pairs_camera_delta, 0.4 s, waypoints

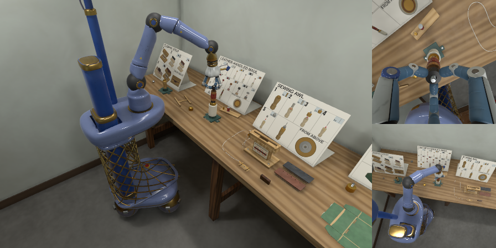R 172 -219 1352, 13 79 60, -43 59 -68, 24, tips 0 -21 131, 18 9 132, -17 9 132. Base. Camera 1659, -3 -80 -60

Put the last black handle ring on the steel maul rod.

position x=+0 y=+11 z=+8 rotation rx=+0.0 ry=+0.0 rz=+0.1 grip=-15 thumb thumb_x=+0 thumb_y=+6 thumb_z=-3 index index_x=-7 index_y=-4 index_z=-3 middle middle_x=+10 middle_y=-6 middle_z=-7 | base forward=+0 left=+0 turn_left=+0.0
